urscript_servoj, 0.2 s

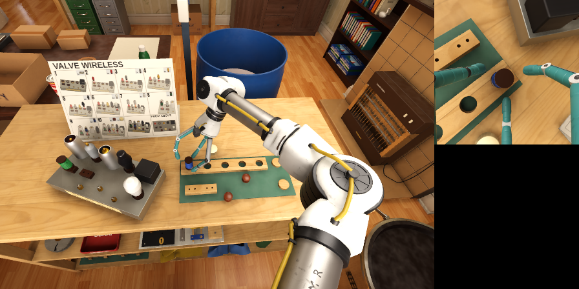R joints 100 70 -102 82 122 -80 9, 566 -433 54, 0 49 -87, 100 -2 -1, 64, tips 0 -43 199, 31 18 199, -31 18 199. Torso joints 328. Base. Camera 185 -302 674, 50 -33 -80, -50 -87 4
servoj([1.7511, 1.2154, -1.7741, 1.4311, 2.1221, -1.3987, 0.1629])
rq_move(162)
set_thumb([0.000, -0.043, 0.199])
set_index([0.031, 0.018, 0.199])
set_middle([-0.031, 0.018, 0.199])
set_torso([0.328])
set_base([0.000, 0.000, 0.0000])

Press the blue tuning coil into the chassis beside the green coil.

servoj([1.8384, 1.2136, -1.8496, 1.6952, 1.7977, -1.4026, 0.4277])
rq_move(165)
set_thumb([0.000, -0.039, 0.199])
set_index([0.032, 0.018, 0.199])
set_middle([-0.030, 0.018, 0.200])
set_torso([0.331])
set_base([0.000, 0.000, -0.0002])
